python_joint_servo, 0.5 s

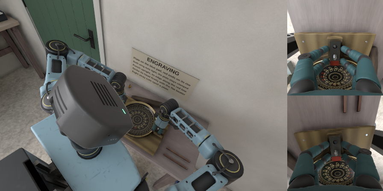R joints 88 27 -99 104 -93 82 69, 416 -49 84, -2 -1 -100, -99 -15 3, 28, tips 18 -22 131, 19 23 132, -19 25 130, -19 -19 131. L joints 107 67 -121 132 -95 74 77, 353 227 85, 0 0 -100, 98 21 0, 28, tips 19 21 131, 19 -22 131, -19 -23 131, -19 21 131. Torso joints 678. Base. Camera 20 -158 855, 52 34 -79, 68 -72 13
right.servo_j([1.539, 0.464, -1.720, 1.813, -1.619, 1.437, 1.206])
right.gripper.move(0.028)
right.move_thumb(0.018, -0.022, 0.131)
right.move_index(0.019, 0.023, 0.132)
right.move_middle(-0.019, 0.025, 0.130)
right.move_ring(-0.019, -0.019, 0.131)
left.servo_j([1.867, 1.167, -2.106, 2.310, -1.663, 1.296, 1.338])
left.gripper.move(0.028)
left.move_thumb(0.019, 0.021, 0.131)
left.move_index(0.019, -0.022, 0.131)
left.move_middle(-0.019, -0.023, 0.131)
left.move_ring(-0.019, 0.021, 0.131)
torso.move(0.678)
base.move(0.000, 0.000, 0.000)

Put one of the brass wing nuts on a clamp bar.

right.gripper.move(0.033)
right.move_thumb(0.018, -0.025, 0.131)
right.move_index(0.019, 0.025, 0.132)
right.move_ring(-0.019, -0.025, 0.131)
left.gripper.move(0.033)
left.move_thumb(0.019, 0.025, 0.131)
left.move_index(0.019, -0.024, 0.131)
left.move_middle(-0.019, -0.025, 0.131)
left.move_ring(-0.019, 0.024, 0.131)
